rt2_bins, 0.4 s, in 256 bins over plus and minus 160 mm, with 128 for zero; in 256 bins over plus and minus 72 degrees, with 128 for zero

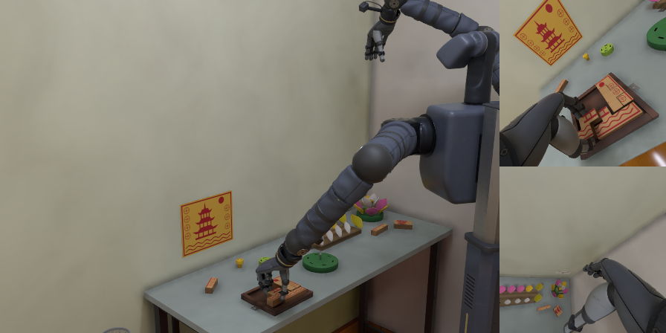R 450 142 1380, 0 0 -100, 100 0 0, 96, tips 15 -12 123, 21 106 124, 4 106 125, -13 107 122, -28 104 102. L 40 608 744, 0 0 -100, -85 -52 0, 42, tips 15 -16 124, 24 -73 125, 6 -73 125, -10 -43 56, -22 -42 51. Base. Camera -1357 952 1509, 95 -19 -26, -20 -98 -2

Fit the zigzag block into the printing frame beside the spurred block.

0 128 128 128 128 128 128 0 128 128 128 128 128 128 128 128 128 128 128 128 128 128 128 130 125 122 128 128 128 183 128 128 128 128 128 128 128 128 128 128 128 128 128 128 128 128 128 128
